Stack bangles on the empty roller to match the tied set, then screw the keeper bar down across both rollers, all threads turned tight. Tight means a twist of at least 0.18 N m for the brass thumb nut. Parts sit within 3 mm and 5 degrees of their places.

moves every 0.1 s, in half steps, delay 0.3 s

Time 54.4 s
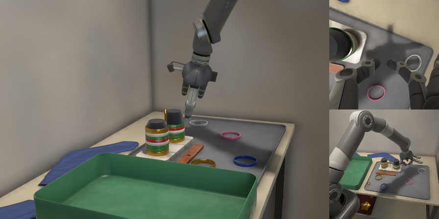C515 R520586575480596521522483596014t500479675i530620661m500517678r470622660e567456492

R513506523503534509500i500501499
R513508523502534508500i500503497
R513506523502534508500i500503497
R512504525504534508500
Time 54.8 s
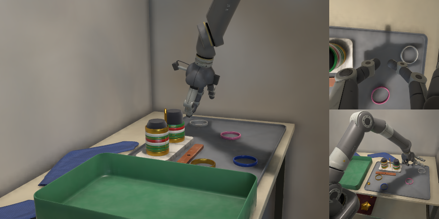C515 R523587580480594529548484586016t500479676i530623659m500518678r470625657e565458492

R510506524504534508500
R510506524503534509500
R512506525503536509500
R513506523503534509500
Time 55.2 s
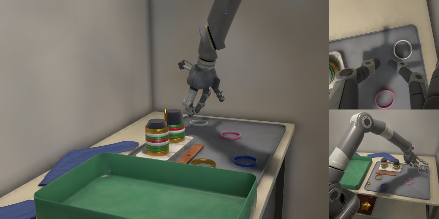C515 R526588586483592535571486570016t500479676i530622659m500518678r470625657e561461490

R512506522502534508500
R512504525502534508500
R512506525504534508500
R510506524504534508500
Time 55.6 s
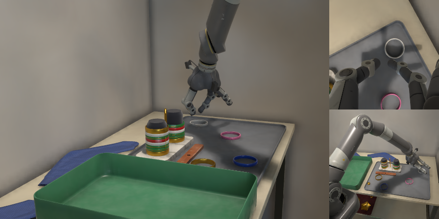C515 R528590591486590541587491548016t500479676i530622659m500518678r470625657e556466489

R510506521503530507500
R508504517501524506500
R506502509501512503500
hold
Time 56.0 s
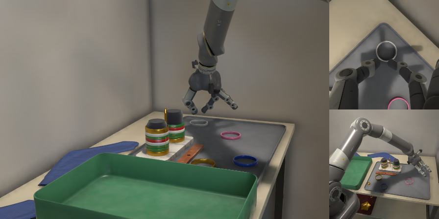C515 R531591597492589545597497523016t500479676i530622659m500518678r470625657e551473487

hold
hold
R497518515
R497534529
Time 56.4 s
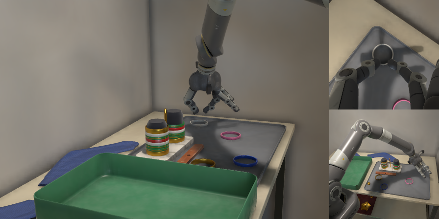C515 R532591599494588546599499515016t500479676i530622659m500518678r470625657e550474487

R497542529
R497536522
R498532511502500501500
R501530503
